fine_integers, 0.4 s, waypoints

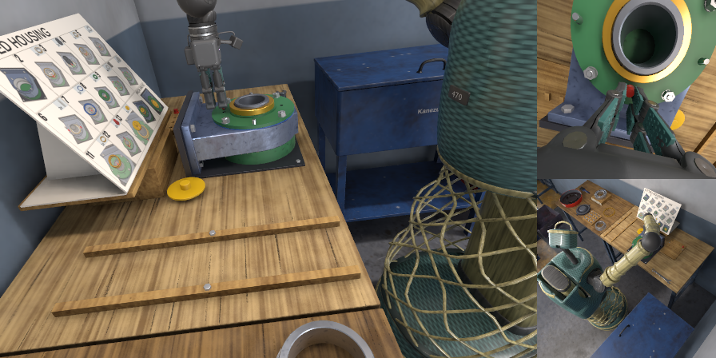R 714 -197 994, 0 0 -100, 8 100 0, 12. Base. Camera 686 601 1266, -8 -83 -55, -98 16 -9
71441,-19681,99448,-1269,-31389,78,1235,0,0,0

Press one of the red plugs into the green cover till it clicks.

71487,-19631,97808,-1269,-31391,76,25,-2,0,-1
